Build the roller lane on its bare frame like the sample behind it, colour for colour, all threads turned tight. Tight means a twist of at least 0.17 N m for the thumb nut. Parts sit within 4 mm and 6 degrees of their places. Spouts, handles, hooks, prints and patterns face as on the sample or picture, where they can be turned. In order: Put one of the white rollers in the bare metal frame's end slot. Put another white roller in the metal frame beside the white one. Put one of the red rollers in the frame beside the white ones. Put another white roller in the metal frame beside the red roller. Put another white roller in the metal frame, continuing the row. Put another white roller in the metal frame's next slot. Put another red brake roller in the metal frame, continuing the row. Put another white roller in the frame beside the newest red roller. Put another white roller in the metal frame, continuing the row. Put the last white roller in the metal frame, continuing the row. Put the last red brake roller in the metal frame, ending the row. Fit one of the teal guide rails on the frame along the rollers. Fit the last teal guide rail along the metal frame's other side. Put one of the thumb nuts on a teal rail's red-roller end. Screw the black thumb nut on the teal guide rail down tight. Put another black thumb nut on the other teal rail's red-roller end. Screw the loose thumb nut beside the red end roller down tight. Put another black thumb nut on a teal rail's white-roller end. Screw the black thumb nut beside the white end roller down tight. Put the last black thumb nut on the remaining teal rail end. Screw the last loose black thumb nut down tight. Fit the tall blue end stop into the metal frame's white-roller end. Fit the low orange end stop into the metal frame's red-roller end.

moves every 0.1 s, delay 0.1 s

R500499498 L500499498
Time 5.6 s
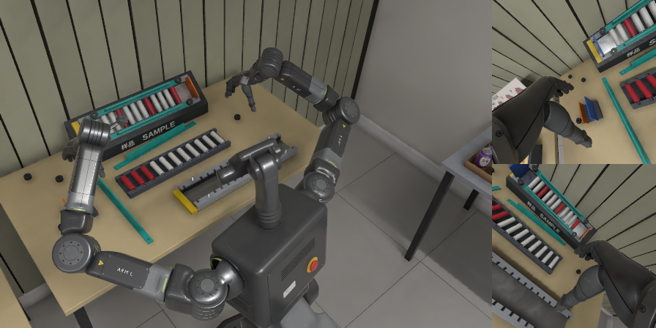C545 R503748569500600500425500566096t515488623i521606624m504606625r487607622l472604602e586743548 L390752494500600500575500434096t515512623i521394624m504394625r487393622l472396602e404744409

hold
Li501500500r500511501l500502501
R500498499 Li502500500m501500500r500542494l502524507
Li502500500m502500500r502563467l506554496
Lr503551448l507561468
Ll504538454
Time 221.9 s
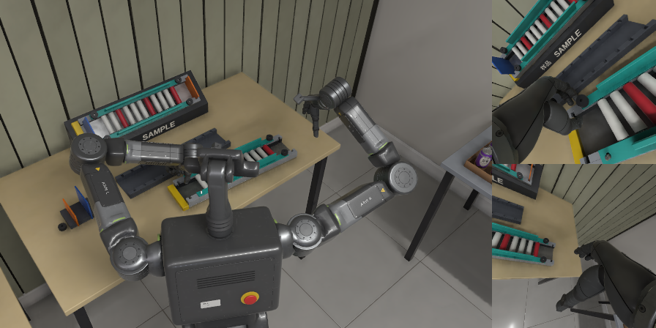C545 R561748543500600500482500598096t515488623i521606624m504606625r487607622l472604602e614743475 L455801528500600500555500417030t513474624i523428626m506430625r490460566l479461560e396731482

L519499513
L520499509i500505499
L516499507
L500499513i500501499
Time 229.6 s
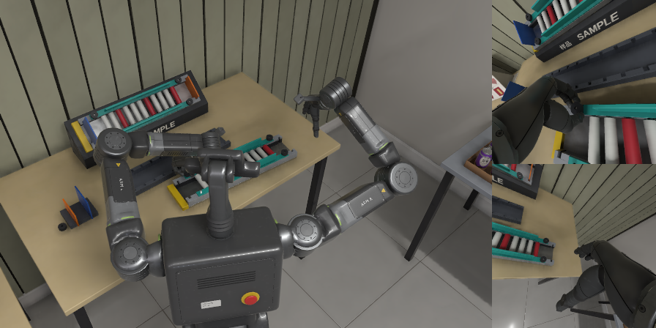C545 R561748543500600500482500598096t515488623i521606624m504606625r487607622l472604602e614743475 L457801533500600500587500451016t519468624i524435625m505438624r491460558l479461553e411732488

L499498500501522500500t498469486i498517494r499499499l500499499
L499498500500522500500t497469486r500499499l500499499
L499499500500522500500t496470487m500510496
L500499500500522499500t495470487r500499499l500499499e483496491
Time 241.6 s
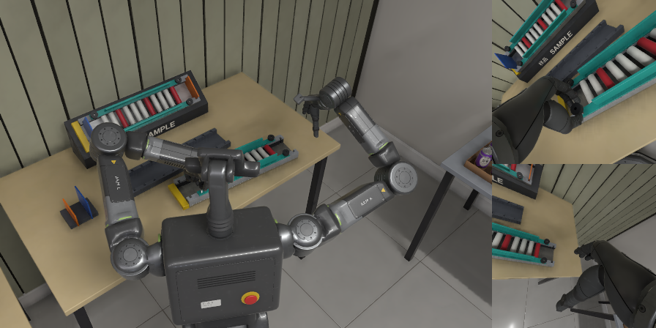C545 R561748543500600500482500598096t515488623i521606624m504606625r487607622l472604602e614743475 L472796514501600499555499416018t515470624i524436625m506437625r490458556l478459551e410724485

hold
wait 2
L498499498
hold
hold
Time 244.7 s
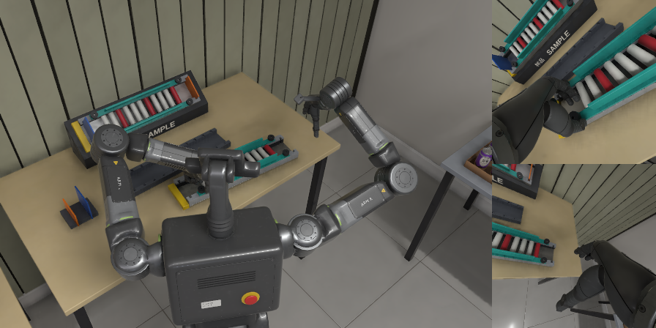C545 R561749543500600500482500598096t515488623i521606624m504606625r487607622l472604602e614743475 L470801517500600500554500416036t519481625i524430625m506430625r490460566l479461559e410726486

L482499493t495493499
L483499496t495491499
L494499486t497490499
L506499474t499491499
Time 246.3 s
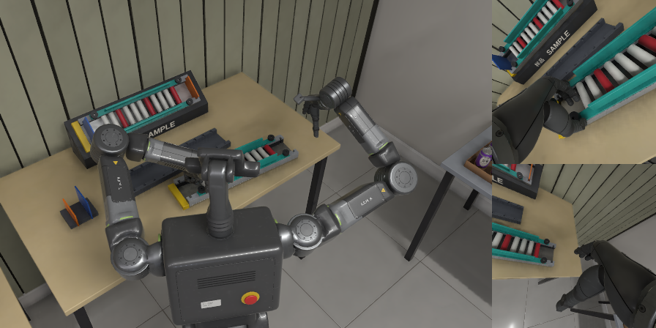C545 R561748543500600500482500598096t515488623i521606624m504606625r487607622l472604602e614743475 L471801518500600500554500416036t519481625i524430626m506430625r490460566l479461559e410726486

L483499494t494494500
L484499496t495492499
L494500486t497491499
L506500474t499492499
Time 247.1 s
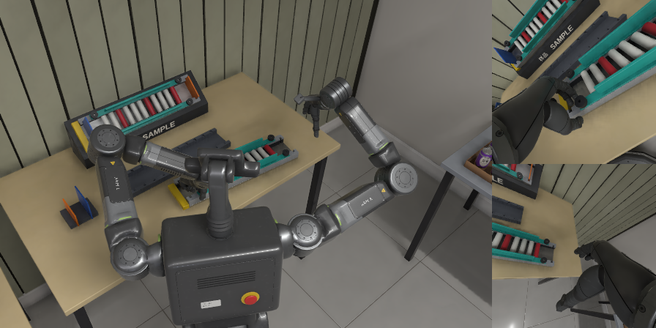C545 R561748543500600500482500598096t515488623i521606624m504606625r487607622l472604602e614743475 L469801510499600501554501416032t514475624i524426626m506430625r490460566l479461559e408726485

L520499509i500504499e521500506
L515499507i500503500m500501500
L499499513i500501500
L483499519m500505499
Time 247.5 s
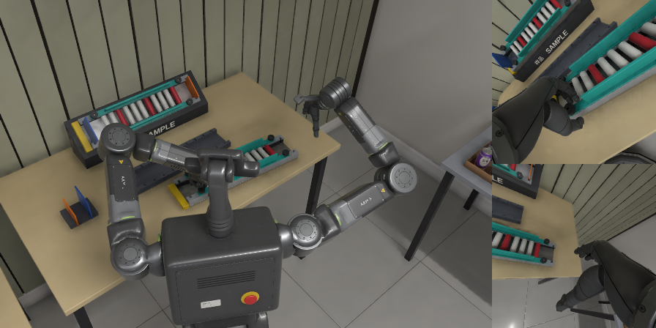C545 R561749543500600500482500598096t515488623i521606624m504606625r487607622l472604602e614743475 L476801515499600500554501416033t514476624i524430625m506427626r490460566l479461559e415726488

L480499512i500499500
L486499498m501500500
L489499489m500499500
L486499488
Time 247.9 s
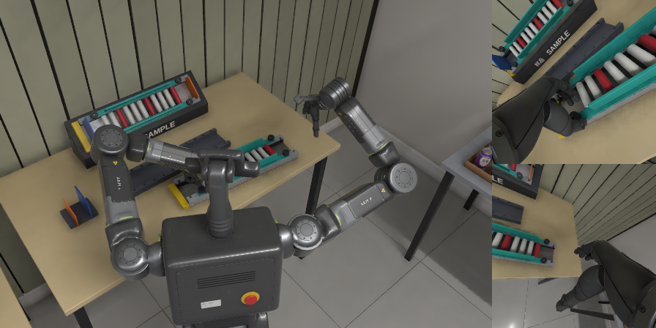C545 R561748543500600500482500598096t515488623i521606624m504606625r487607622l472604602e614743475 L471801518500600500554500416035t519480625i524430625m507430625r490460566l479461559e410727486

L483499494t495494499
L484499496t495493499
L494499486t496491499e499494497
L506499474t498492499
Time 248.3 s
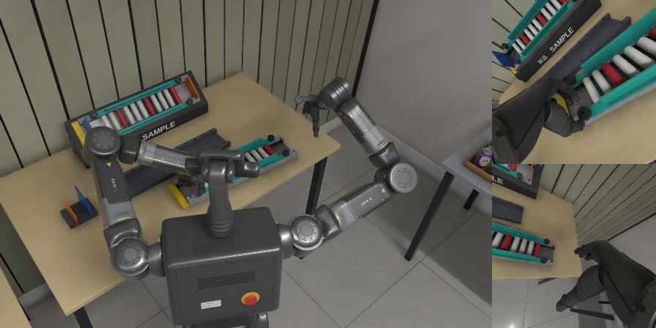C545 R561748543500600500482500598096t515488623i521606624m504606625r487607622l472604602e614743476 L465801514500600500554500416032t513476624i524430625m506430625r490460566l479461559e405726484

L512499481t501498500
L512499498t502502500
L514499510
L519499512i500503500
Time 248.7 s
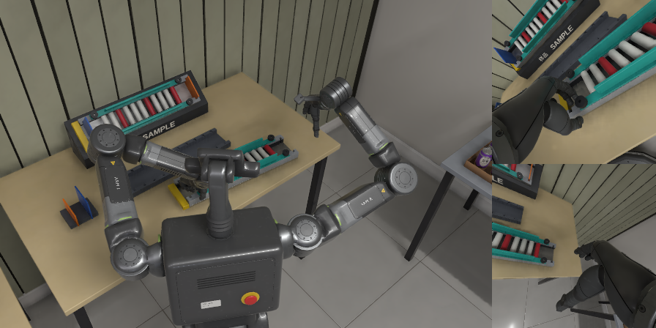C545 R561748543500600500482500598096t515488623i521606624m504606625r487607622l472604602e614743475 L469801510499600501554501416032t514475624i523427626m506430625r490460566l479461559e409725485

L520499509t501501500
L516499507i500503500
L499499513
L483500520i500499500m501505499
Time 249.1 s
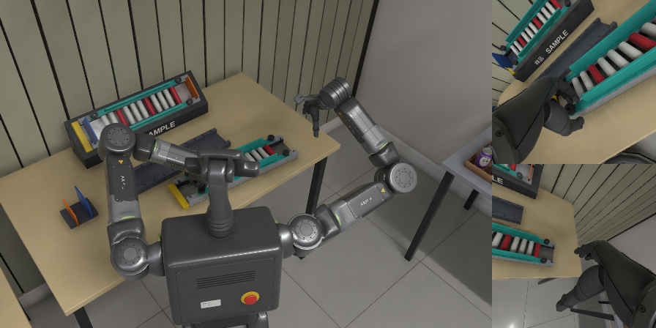C545 R561748543500600500482500598096t515488623i521606624m504606625r487607622l472604602e614743475 L476801515499600500554500416032t515476624i524431625m506428625r490460566l479461559e415727488

L480499517i500499500
L490499508m500501500
Lt498497500
Lt496495500m500499500
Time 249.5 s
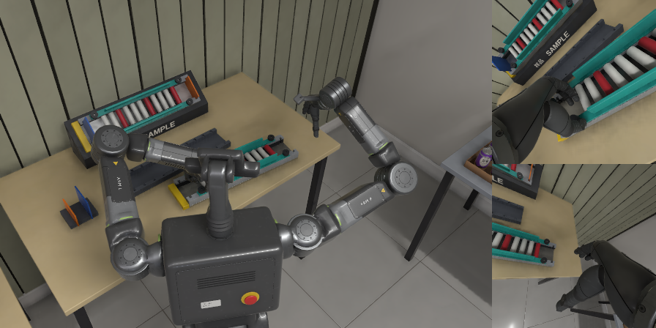C545 R561748543500600500482500598096t515488623i521606624m504606625r487607622l472604602e614743475 L471801520500600500554500416036t518481625i524430625m507430625r490460566l479461559e410727487

Lt496494500
L497499496t496493499
L496499491t496492499e501495498
L493500487
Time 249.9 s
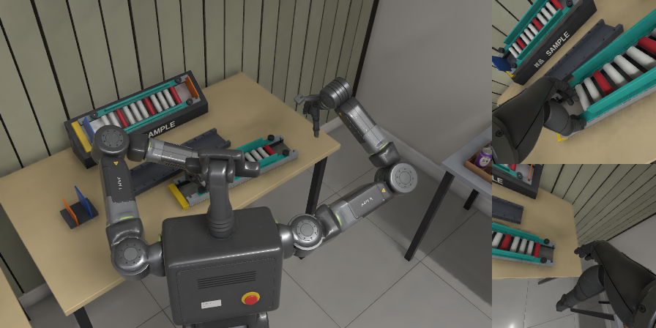C545 R561748543500600500482500598096t515488623i521606624m504606625r487607622l472604602e614743475 L471801519500600500554500416034t519479625i524430625m507429625r490460566l479461559e410727486

L488500486t493493498
L483500490t492493498
L481499497t492492498
L488499492t495493498
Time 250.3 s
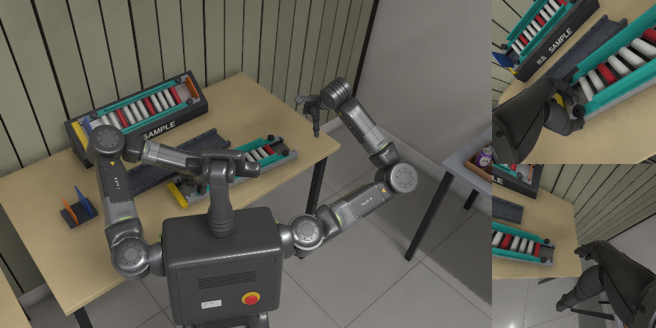C545 R561748543500600500482500598096t515488623i521606624m504606625r487607622l472604602e614743476 L466801516500600500554500416030t513475624i524430625m507429625r490460566l479461559e406726485

L502499477
L511499474t501501500
L513499489t504505501
L514499504
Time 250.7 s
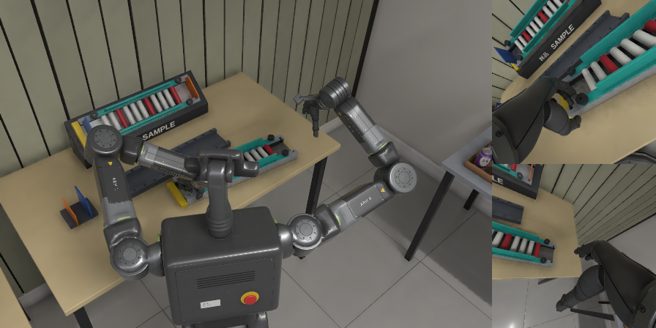C545 R561748543500600500482500598096t515488623i521606624m504606625r487607622l472604602e614743475 L467801509499600501554501416031t511472623i524424626m507429625r490460566l479461559e407726485

L518499511t503504501i501508499
L520499511i501508499e520499506
L520499507i500507499e519500506
L509499509e509502503
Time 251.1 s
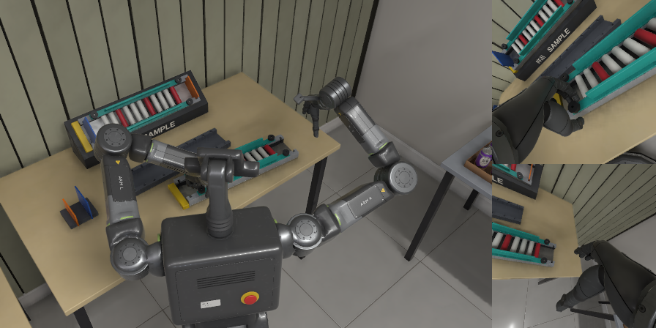C545 R561748543500600500482500598096t515488623i521606624m504606625r487607622l472604602e614743475 L474801514499600500554501416034t515477624i524432625m507425626r490460566l479461559e415726487

L491500517i500499500m500506499e490504499
L480500518i500498500m499506499e483503496
L483498505m500502500e487498495
L489498492t500499500i500499500m500499500e491497496
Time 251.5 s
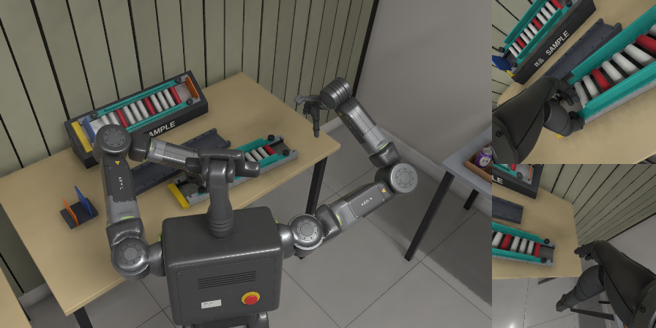C545 R561748543500600500482500598096t515488623i521606624m504606625r487607622l472604602e614743475 L471801519500600500554500416035t518480625i524431625m506431625r490460566l479461559e411726486

L488499488i500499500m500499500
L485500491t495495499
L483499497t495494499
L489499492t496492499
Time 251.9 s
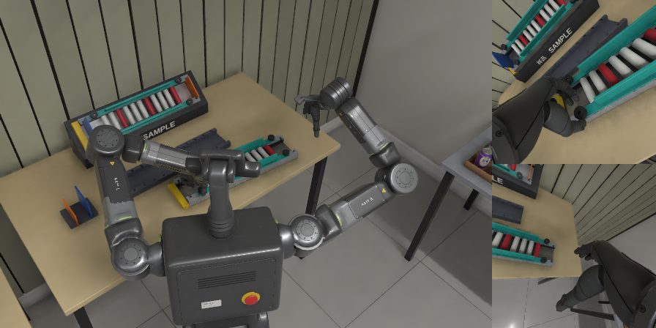C545 R561748543500600500482500598096t515488623i521606624m504606625r487607622l472604602e614743475 L467801515500600500554500416037t516481625i524430625m506430625r490460566l479461559e407726485

L501499478t498492499
L510499475t500496500
L512499489t501501500
L513499505t502503500
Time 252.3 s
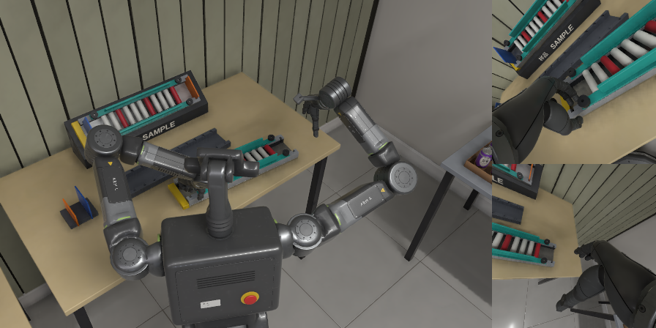C545 R561748543500600500482500598096t515488623i521606624m504606625r487607622l472604602e614743475 L468801509500600501554501416029t513474624i524429625m506430625r490460566l479461559e407726485

L517499512
L520499511i500504500e521499506
L520499507e519500506
L515499506500499500500e515502505
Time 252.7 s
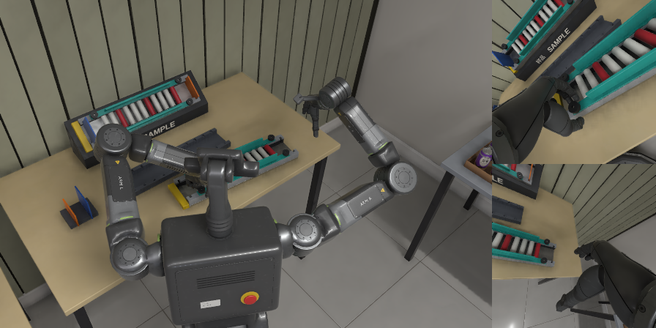C545 R561749543500600500482500598096t515488623i521606624m504606625r487607622l472604602e614743475 L474801514499600500554501416034t515477624i524430625m506425626r490460566l479461559e414726487

L507500508500498500500m500505499e509504504
L497500509500494500500m500506499e503503502
L488499505501488499500i500499500m500505499e499502501
L483500498501484499500m500501500e499501501
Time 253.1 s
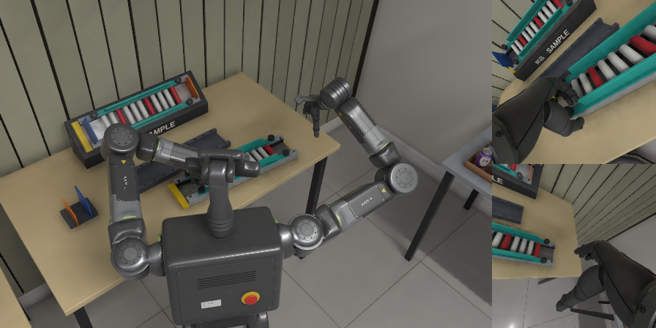C545 R561748543500600500482500598096t515488623i521606624m504606625r487607622l472604602e614743475 L475801517499600500561501421031t515477624i524430626m506431625r490460566l479461559e416727488

L484501490500482500500m500499500e500501501
L489500489500481500500e506501502
L495500493500480500500
L499499498500480500500
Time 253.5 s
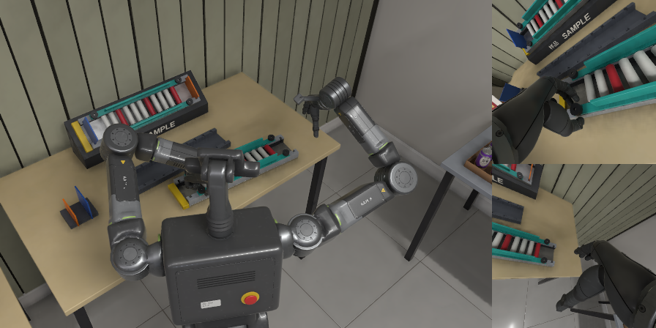C545 R561748543500600500482500598096t515488623i521606624m504606625r487607622l472604602e614743475 L470801514500600501579501439032t515477624i524429626m506430625r490460566l479461559e417727489

L500499499500481500500
L500499499500481500500e513501503
L499500498500481500500e516494501
L499499499500481500500e518492499
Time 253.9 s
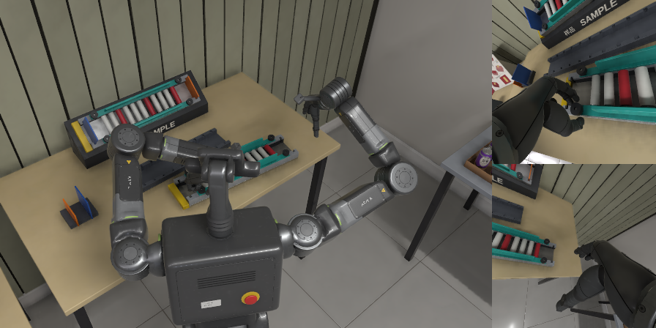C545 R561748543500600500482500598096t515488623i521606624m504606625r487607622l472604602e614743475 L471802514500600500591501459032t515477624i524429626m506430625r490460566l479461559e421728490

L499499499500481500500e514493499
L500499499500485500500
L500499499500491500500e507498500
hold
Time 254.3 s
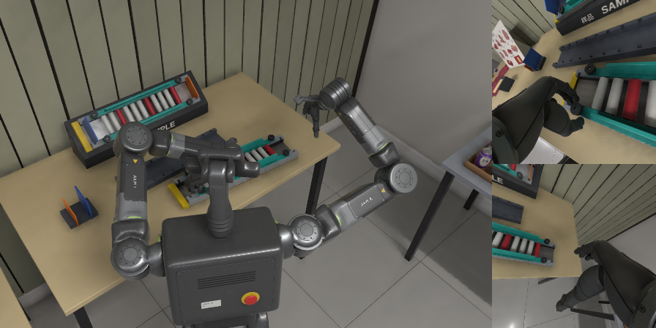C545 R561749543500600500482500598096t515488623i521606624m504606625r487607622l472604602e614743475 L471802514499600500598501480032t515477624i524429626m506430625r490460566l479461559e426726490

hold
hold
Lt500499500i500502500m500501500
Lt500497500
Lt501489498i499506499m500505499r500499498l500500498
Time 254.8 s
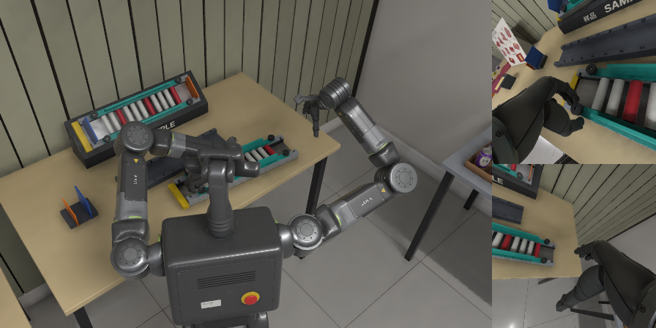C545 R561748543500600500482500598096t515488623i521606624m504606625r487607622l472604602e614743475 L471802514499600500598501482031t515476624i524430626m506430625r490460566l479461559e427725489

L499499499t500499500i500502500m500501500r500499500l500499500
Lt501492499i500506499m500505499r500500499l500500499
Lt502480494i499511497m500510497r500500497l500499498
Lt504465485i498519494m499517493
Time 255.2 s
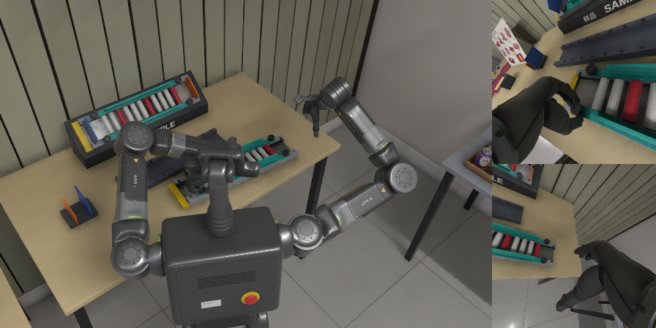C545 R561748543500600500482500598096t515488623i521606624m504606625r487607622l472604602e614743475 L471802514499600500598501482022t516471624i524434625m506434624r490460565l479461559e427725489

Lt504463482i497520492m499516492r500500497l501500497
L498499500500502500500t505463482i497522492m499516493r500500497l501499498
L498499500500509500500t505463482l501499498
L498499500500516499500r500500497l500500498
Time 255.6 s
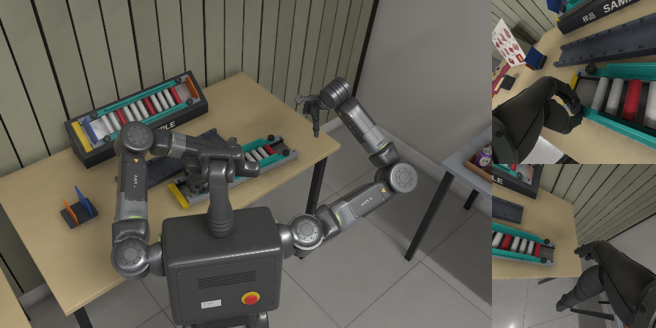C545 R561748543500600500482500598096t515488623i521606624m504606625r487607622l472604602e614743475 L471802514499600500598501480016t515469623i524436625m505439623r490460561l479460555e427725489

L498499500500520499500l500500498
L498499500501522500500t504466484i497520493m501513495r500499497l500500498
L498499500501522500500t504468485i497519493m501511495l500499498
L498499500500522500500t503470487i497517494m501510496e490493495
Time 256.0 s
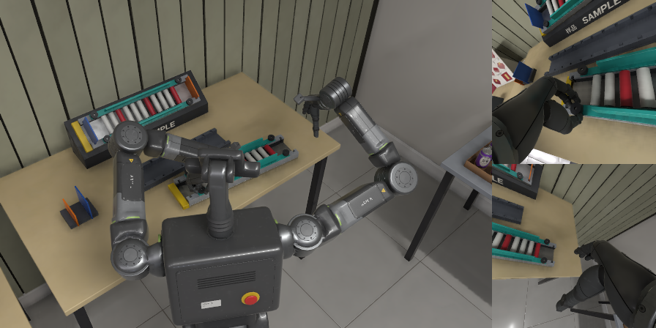C545 R561748543500600500482500598096t515488623i521606624m504606625r487607622l472604602e614743475 L471802514500600500589500455016t515469623i525436625m505439624r491459558l479459553e423724488

L498499501500522500500t503472489i496516495m501509496r499499499l500499499
L499499501500522500500t502474490i496515495m501508497
L499499501501522500500t501475491i497514495m500507497r499499499
L499500501500522500500t500476491m500506497r500499499
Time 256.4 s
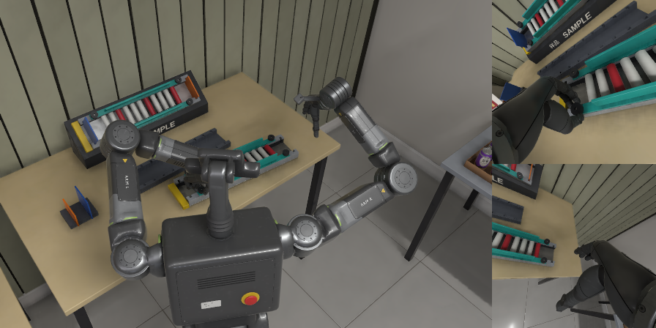C545 R561748543500600500482500598096t515488623i521606624m504606625r487607622l472604602e614743476 L470802514500600500573500431017t517470624i523436625m506439624r490458557l478458551e418722487

L499500501500522500500t499477491i499513495
L500499500500522500500t499475491
L500499500501522499500t499472489i498515495m500507497e484497493
L500499501501522499500t499468486i497518494m500510496
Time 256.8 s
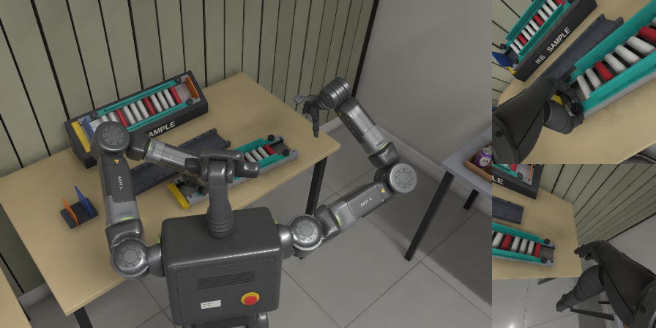C545 R561748543500600500482500598096t515488623i521606624m504606625r487607622l472604602e614743476 L470802514500600500551500414017t518470624i524436625m506439624r490457556l478458551e412722485

L500499501501522500500t499466484i497519493m500511495
L500499501500522500500t499466485
L500499501500523500500t498467485m500509496
L501499501500523499500t497468486i498518493
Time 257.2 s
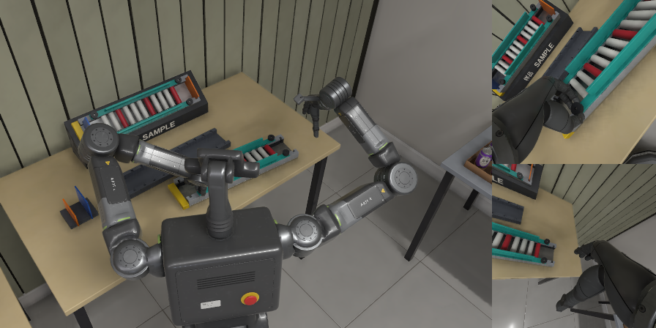C545 R561748543500600500482500598096t515488623i521606624m504606625r487607622l472604602e614743475 L470802514500600500521500402016t520470624i523436625m505441623r490457556l478458551e403722481

L501499500501523499500t495469487m500507497e480503491
L501499500501522499500t494470487i498517494
L502499500501515500500t491471488m501504498
L502499500500508500500t489472488
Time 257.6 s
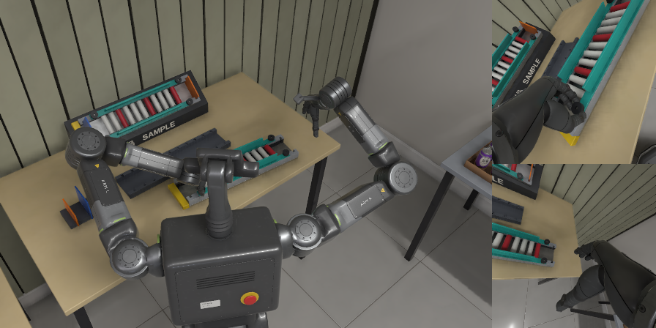C545 R561748543500600500482500598096t515488623i521606624m504606625r487607622l472604602e614743475 L470802514500600500497500400016t524469624i522435625m505442623r490457556l478458551e397722479

Lt487473489m501502499
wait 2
Lt494486496i500509498m500501500
Lt501500500i500501500m500501500
Lt502501500i500499500m500499500
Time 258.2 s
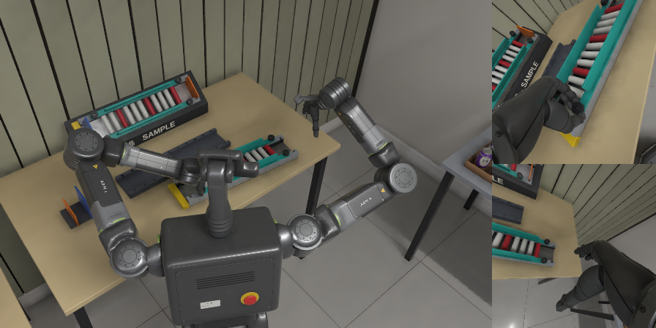C545 R561748543500600500482500598096t515488623i521606624m504606625r487607622l472604602e614743475 L469802514500600500495500400017t521470624i522434626m506442623r490457556l478458551e396723478

Lt501501500i500498500m500498500
Lt499501500i500497500m500496500
Lt499502499i500497500m500495500
Lt495506500i501496500m501488502r500500503l500502502
Lt493505500i501498499m502486502r500501504l501502503
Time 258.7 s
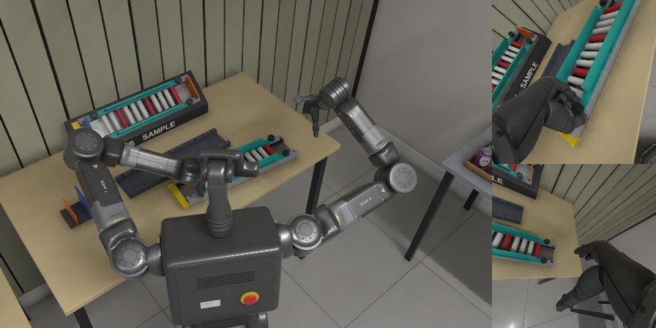C545 R561748543500600500482500598096t515488623i521606624m504606625r487607622l472604602e614743475 L470802514500600500494500400022t524473624i522431626m505441623r490457556l478458551e395723478

Li501499500m502486503r500502507l500502506
Lt496500500i501500500m500496501
Lm500501500r500500503
Lr500500502l501500502
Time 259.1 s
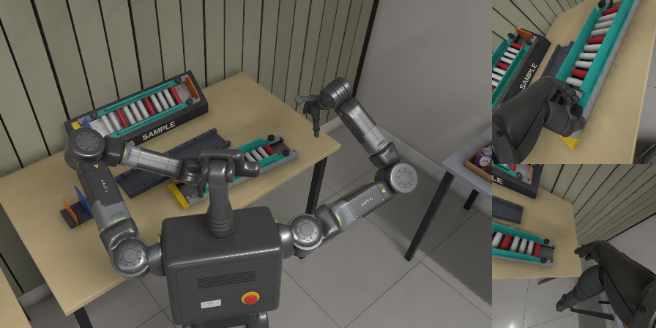C545 R561748543500600500482500598096t515488623i521606624m504606625r487607622l472604602e614743475 L471802514500600500493500400035t517478624i523429625m507426625r490459563l478461557e396723478

Lm500502500r500500502
Lt499500500l501500502
L500499499r500500502
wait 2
L499491499
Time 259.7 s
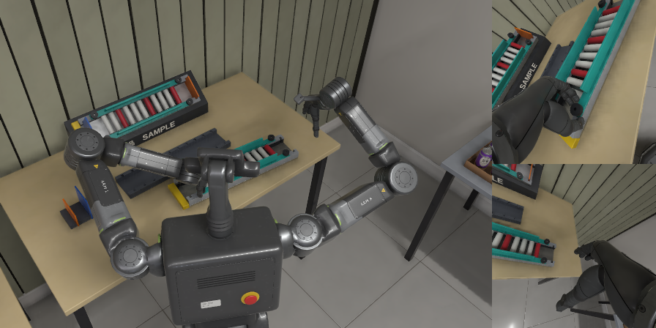C545 R561748543500600500482500598096t515488623i521606624m504606625r487607622l472604602e614743475 L470802514500600500493500400033t515477624i523429625m506429625r490459566l479461560e396723478

L497483498
L485472497501503500500e482486480
L471469494501507500500t500499501i500503500m500503500e466487467
L456474492501510499500t500497501i500505500m500505500e451496455
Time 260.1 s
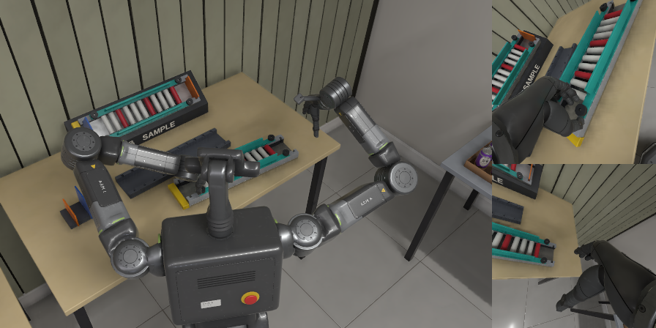C545 R561748543500600500482500598096t515488623i521606624m504606625r487607622l472604602e614743475 L469796514500600500492500400033t515477624i523429625m506429625r490459566l479461560e393720475

L447483490501513499500t500496500i500505500m500505500
L441490489501514500500t500494500i500505500m500505500
L441493489501514500500t500494499i500502499m500502499
L442494490501514500500t501483495i499508497m499507497r500500498l500500498e458528439
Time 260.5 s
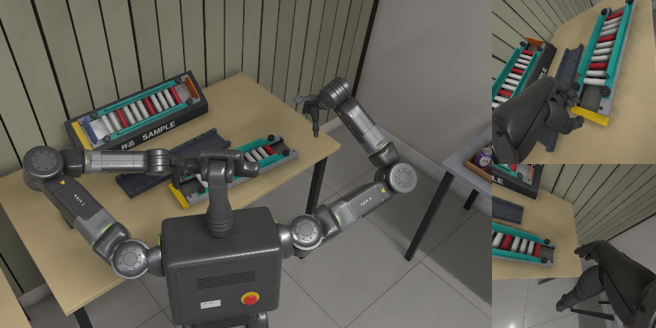C545 R561748543500600500482500598096t515488623i521606624m504606625r487607622l472604602e614743475 L449788511501600502476502403023t515473624i523435626m506435625r490459566l479461560e372722455

L441494490501514500500t500499500i500501500m500501500r500501500l500501500e464531437
L441493490501514500500t501491497i500505499m500505499r500500498l500500499e473532441
L441494489501514500500t499507503i501497502m500498502r500500501l500500501e480534446
L441494489501515500500t499505502m500498501e486532451
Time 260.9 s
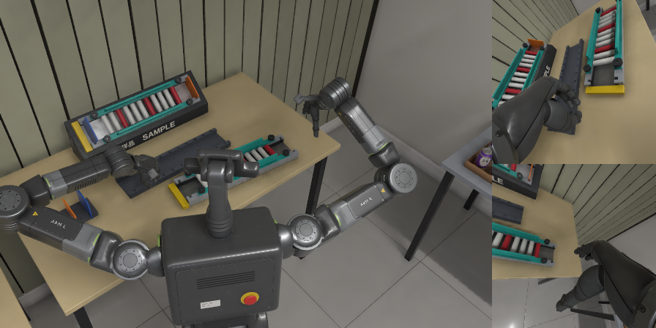C545 R561748543500600500482500598096t515488623i521606624m504606625r487607622l472604602e614743475 L424786507502600503457504410008t516463622i523440624m506440624r490460565l479461559e355737426

L440494489501515500500t499507502
L441494490501515500500i500499500
L441494490501515500500
L441494490501515500500
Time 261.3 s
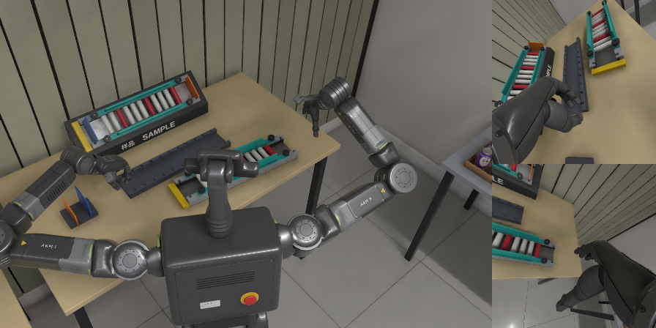C545 R561748543500600500482500598096t515488623i521606624m504606625r487607622l472604602e614743475 L404784503504600504442505418017t515469625i524437626m506437625r490460566l479461560e353746414

L443495490501514500500
L447500491501513500500
L454505492501512500500
L470511495501508500500
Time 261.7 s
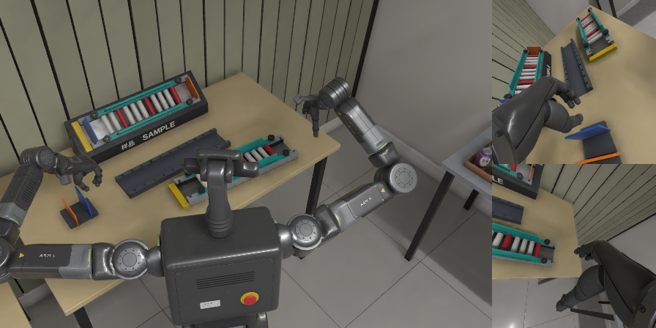C545 R561748543500600500482500598096t515488623i521606624m504606625r487607622l472604602e614743475 L381783500506600505428507431018t515470624i524437625m506437625r490459566l479461560e353751408

L485513498500504501500
L496511499
hold
hold
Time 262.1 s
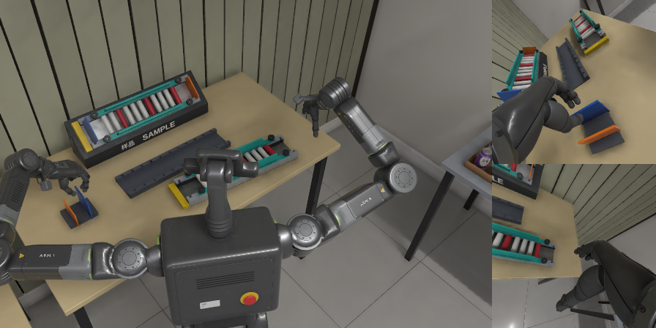C545 R561748543500600500482500598096t515488623i521606624m504606625r487607622l472604602e614743475 L373788498506600504423507436018t515470624i524437625m506437625r490459566l479461560e353752408

hold
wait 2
L501499500
L502499500
hold
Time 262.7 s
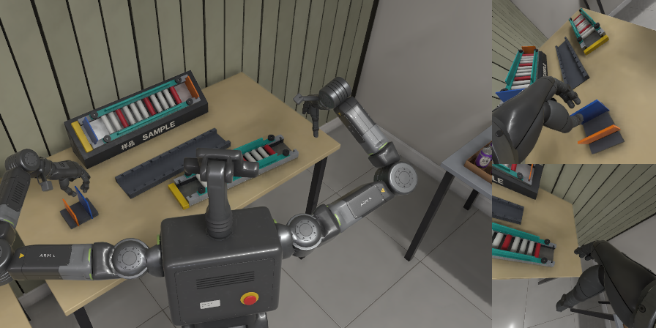C545 R561748543500600500482500598096t515488623i521606624m504606625r487607622l472604602e614743475 L373788499506600504423507436018t515470624i524437625m506437625r490459566l479461560e353752408

hold
hold
L501506501500501500500
L501514502
L502518501
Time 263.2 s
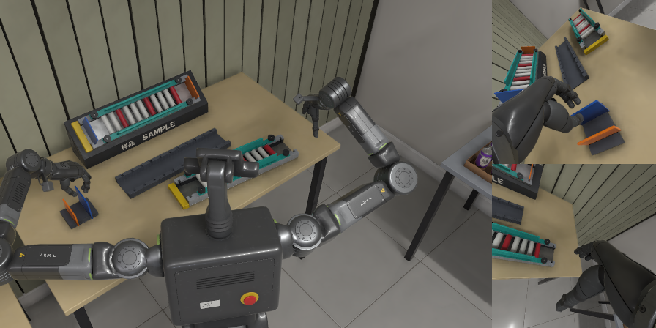C545 R561748543500600500482500598096t515488623i521606624m504606625r487607622l472604602e614743475 L374791499506600504423507437018t515470624i524437625m506437625r490459566l479461560e353752408

L501516500
L501510499
hold
hold
